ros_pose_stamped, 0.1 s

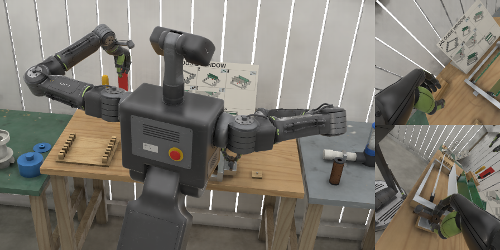R 353 -115 63, -1 0 -100, -11 99 0, 17, tips 15 29 124, 24 61 125, 6 62 126, -10 43 56, -22 42 51. L 420 395 301, 0 0 -100, -100 0 0, 26, tips 15 -26 125, 21 -67 125, 4 -67 125, -13 -68 122, -28 -70 109. Base. Camera -1128 -482 1134, 80 30 -52, 37 -93 3
right_pose: {position: {x: 0.3531, y: -0.1150, z: 0.0631}, orientation: {x: 0.054, y: -0.999, z: 0.000, w: 0.003}}
right_gripper: {position: 0.0173}
right_thumb: {thumb_x: 0.0151, thumb_y: 0.0295, thumb_z: 0.1243}
right_index: {index_x: 0.0237, index_y: 0.0613, index_z: 0.1252}
right_middle: {middle_x: 0.0064, middle_y: 0.0622, middle_z: 0.1255}
right_ring: {ring_x: -0.0103, ring_y: 0.0430, ring_z: 0.0560}
right_little: {little_x: -0.0223, little_y: 0.0421, little_z: 0.0509}
left_pose: {position: {x: 0.4197, y: 0.3950, z: 0.3013}, orientation: {x: -0.706, y: 0.708, z: 0.003, w: 0.000}}
left_gripper: {position: 0.0260}
left_thumb: {thumb_x: 0.0150, thumb_y: -0.0262, thumb_z: 0.1247}
left_index: {index_x: 0.0213, index_y: -0.0675, index_z: 0.1253}
left_middle: {middle_x: 0.0037, middle_y: -0.0670, middle_z: 0.1251}
left_ring: {ring_x: -0.0130, ring_y: -0.0679, ring_z: 0.1217}
left_little: {little_x: -0.0277, little_y: -0.0696, little_z: 0.1095}
base: {forward: 0.0000, left: 0.0000, turn_left: 0.000}

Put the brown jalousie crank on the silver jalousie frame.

right_pose: {position: {x: 0.3554, y: -0.1142, z: 0.0643}, orientation: {x: 0.054, y: -0.999, z: 0.000, w: 0.003}}
right_gripper: {position: 0.0026}
right_thumb: {thumb_x: 0.0160, thumb_y: 0.0471, thumb_z: 0.1191}
right_index: {index_x: 0.0225, index_y: 0.0532, index_z: 0.1228}
right_middle: {middle_x: 0.0061, middle_y: 0.0531, middle_z: 0.1221}
right_ring: {ring_x: -0.0106, ring_y: 0.0425, ring_z: 0.0558}
right_little: {little_x: -0.0217, little_y: 0.0417, little_z: 0.0508}
left_pose: {position: {x: 0.4195, y: 0.3949, z: 0.3014}, orientation: {x: -0.706, y: 0.708, z: 0.003, w: 0.000}}
left_gripper: {position: 0.0259}
left_thumb: {thumb_x: 0.0151, thumb_y: -0.0260, thumb_z: 0.1247}
left_little: {little_x: -0.0277, little_y: -0.0698, little_z: 0.1095}
base: {forward: -0.0002, left: 0.0001, turn_left: 0.000}
